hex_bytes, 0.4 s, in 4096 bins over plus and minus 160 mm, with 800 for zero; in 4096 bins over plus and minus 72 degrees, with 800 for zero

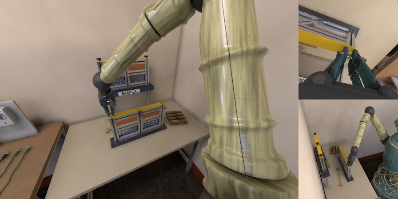R -249 384 511, -12 97 23, -89 0 -45, 13. Base. Head -31 30. Camera 679, 0 50 87, 100 0 0

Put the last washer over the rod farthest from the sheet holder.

8337EA8B1800800800F0F800800800800800
